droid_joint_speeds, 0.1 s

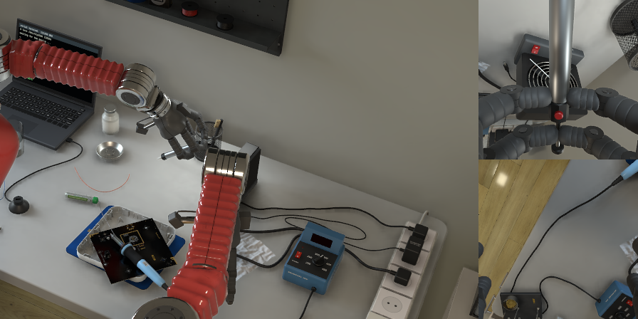R joints 113 5 -86 79 99 -96 -15, 541 63 236, 0 0 -100, 0 100 0, 126, tips 18 -74 147, 18 74 147, -18 74 147, -18 -74 147. L joints -25 85 34 113 66 -51 -73, 561 516 144, 64 3 -76, 13 98 15, 9, tips 18 13 130, 18 -12 130, -18 -7 131, -18 8 130. Torso joints 235. Camera 360 -904 1351, 15 74 -65, 99 -13 9

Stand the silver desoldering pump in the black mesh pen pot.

[-0.04, 0.00, -0.02, -0.01, -0.02, 0.03, -0.01, 0.00, 0.000, 0.000, 0.000, 0.000, 0.000, 0.000, 0.000, 0.000, 0.000, 0.000, 0.000, 0.000, 0.32, -0.39, -0.25, 0.14, -0.67, 0.30, 0.26, 1.00, 0.000, 0.000, 0.000, 0.000, 0.000, 0.000, 0.000, 0.000, 0.000, 0.000, 0.000, 0.000, 0.019]
